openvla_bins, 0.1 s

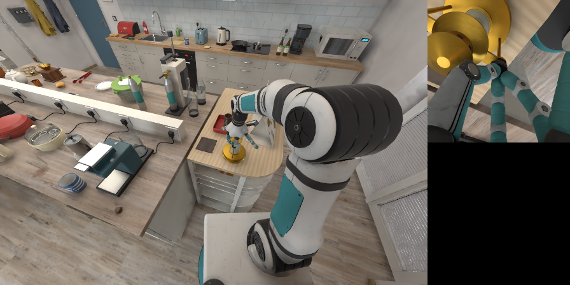R 115 0 779, 1 63 78, -63 60 -48, 4, tips 0 -10 146, 111 -36 131, 7 7 146, -6 7 146, -111 -36 131. Base. Camera 778, 0 -65 -76

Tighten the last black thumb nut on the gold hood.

128 128 128 128 154 160 8 128 128 128 128 128 128 127 129 128 128 128 128 128 128 128 128 128 128
